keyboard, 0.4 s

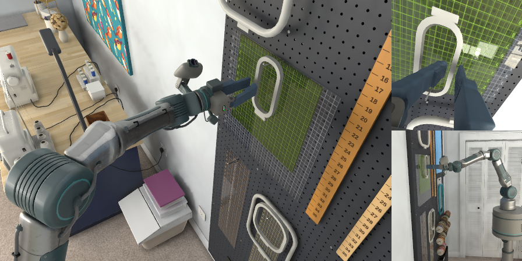R 155 521 748, 86 0 51, -51 0 86, 22. Camera 2148, 0 69 72, 100 -1 0

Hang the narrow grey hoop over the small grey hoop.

> d19 r1 w9
